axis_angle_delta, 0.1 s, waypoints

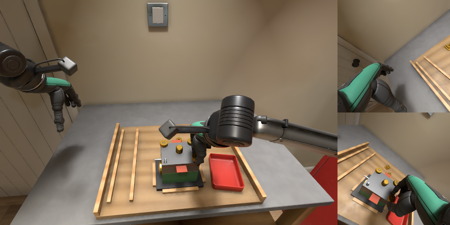R 447 -112 135, 0 0 -100, 100 1 0, 11, tips 15 28 124, 15 63 125, 6 43 74, -10 40 66, -21 39 59. L 562 240 206, 0 0 -100, -100 0 0, 96, tips 15 12 123, 21 -106 124, 4 -106 125, -13 -107 122, -28 -104 102. Base. Camera 151 -8 485, 82 -8 -57, -9 -100 1

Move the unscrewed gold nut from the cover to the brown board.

right position: 0.0 0.0 0.0; rotation: 0.00 0.01 1.00 1.5; gripper: 0.0; thumb: 0.1 1.3 -0.3; index: 0.2 -1.2 -0.3; middle: 0.0 0.0 -0.3; ring: 0.0 0.0 -0.3; little: 0.1 0.0 -0.3
left position: 0.0 0.0 0.0
base: 0.1 0.0 0.0
